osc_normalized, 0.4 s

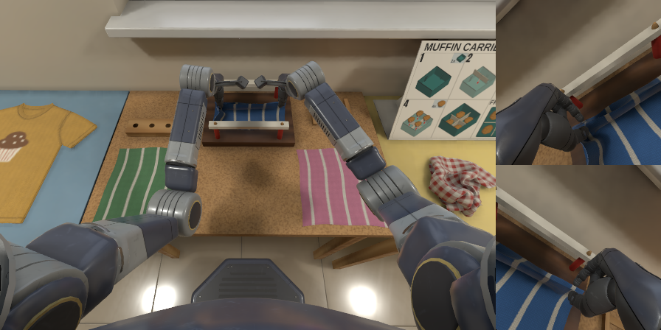R 662 -109 69, 10 5 -99, 100 -1 10, 2, tips 16 35 123, 16 60 125, 7 44 66, -10 42 58, -21 41 52. L 662 91 68, 9 -5 -99, -100 0 -9, 1, tips 15 -35 124, 16 -58 125, 6 -44 65, -10 -42 58, -21 -41 53. Base. Head 0 60. Camera 101 0 622, 50 0 -87, 0 -100 0

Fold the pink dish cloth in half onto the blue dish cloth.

[0.044, -0.001, -0.034, 0.002, -0.066, 0.000, 0.14, -0.002, -0.071, -0.002, -0.007, 0.060, -0.006, -0.006, -0.004, 0.033, 0.001, -0.009, 0.024, -0.006, -0.003, 0.023, 0.043, 0.002, -0.033, 0.002, -0.067, 0.013, 0.13, 0.002, 0.073, 0.000, 0.001, -0.072, 0.000, 0.000, 0.002, 0.042, 0.000, 0.014, 0.028, 0.001, -0.005, 0.021, 0.000, 0.000, 0.000, 0.000, 0.000]
